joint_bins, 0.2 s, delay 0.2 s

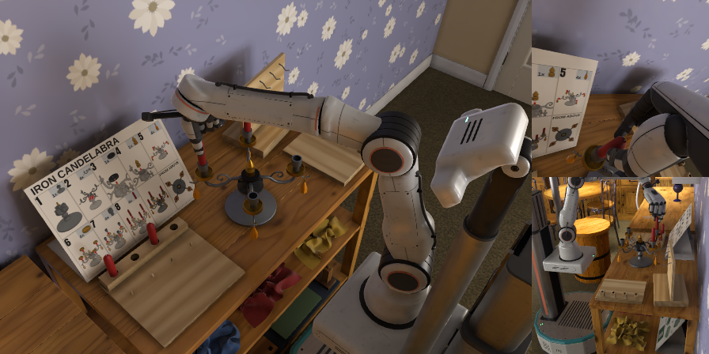R joints -21 11 85 -61 85 48, 651 97 270, -1 -3 -100, 71 -70 1, 5, tips 22 49 176, 22 86 178, 10 64 89, -15 60 80, -31 59 72. Torso joints 381. Base. Camera -103 727 1154, 44 -53 -72, -76 -65 1

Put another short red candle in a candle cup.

128 128 128 128 128 128 15 127 127 128 128 131 128 128 128 128 128 128 128 128 128 128 128 128 128 128
